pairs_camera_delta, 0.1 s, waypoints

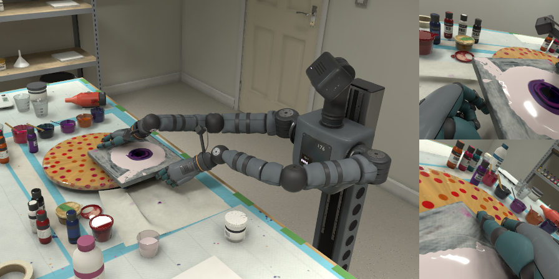R -348 60 1674, -28 84 47, -81 -47 35, 0, tips 68 92 82, 23 82 105, 5 84 111, -13 78 106, -31 69 91. L -147 118 1546, -48 27 83, 79 -28 54, 38, tips 14 -10 124, 14 -83 125, 6 -44 74, -10 -40 66, -22 -39 60. Camera 873, 4 -89 -46

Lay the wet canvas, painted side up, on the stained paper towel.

R: position x=+6 y=-3 z=-19 rotation rx=-6.2 ry=+1.2 rz=-2.8 thumb thumb_x=-3 thumb_y=+3 thumb_z=-3 index index_x=-1 index_y=-2 index_z=-1 middle middle_x=+0 middle_y=+0 middle_z=+0 ring ring_x=+0 ring_y=+0 ring_z=+0 little little_x=+0 little_y=+0 little_z=+0 | L: position x=+4 y=-3 z=-15 rotation rx=-2.5 ry=+0.9 rz=-1.9 grip=-1 thumb thumb_x=+3 thumb_y=-1 thumb_z=-1 index index_x=+0 index_y=-1 index_z=+0 middle middle_x=+0 middle_y=+0 middle_z=+0 ring ring_x=+0 ring_y=+0 ring_z=+0 little little_x=+0 little_y=+0 little_z=+0
